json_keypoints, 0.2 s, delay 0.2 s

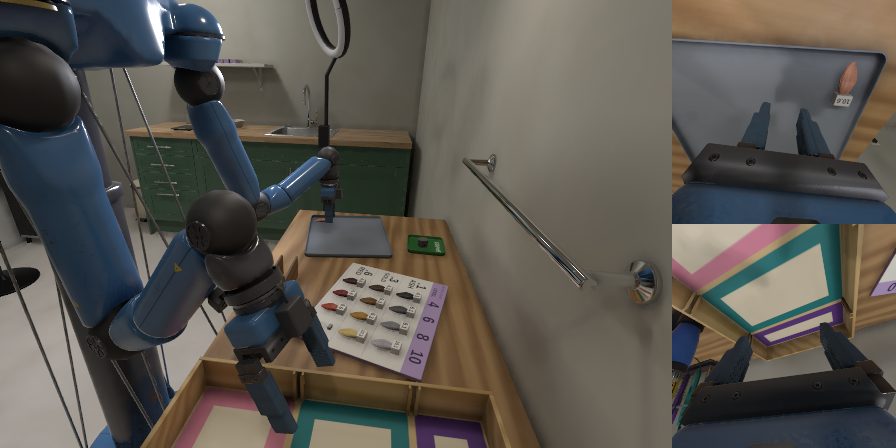R 462 -316 189, 44 -12 -89, 25 97 0, 94. L 350 547 64, 3 3 -100, -2 100 3, 38. Base. Camera 539 -616 540, -13 91 -39, 99 15 2
{"right": {"points": [409.3, -302.1, 296.4, 447.3, -371.4, 189.6, 476.3, -261.1, 189.2]}, "left": {"points": [346.3, 543.6, 183.4, 349.8, 576.0, 64.3, 350.7, 518.1, 62.7]}, "base": [0.0, 0.0, 0.000]}

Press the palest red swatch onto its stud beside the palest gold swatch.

{"right": {"points": [409.4, -301.9, 296.4, 447.3, -371.3, 189.6, 476.4, -261.1, 189.2]}, "left": {"points": [331.7, 630.6, 172.4, 329.8, 659.8, 52.4, 334.0, 602.0, 52.3]}, "base": [0.2, -0.1, 0.000]}
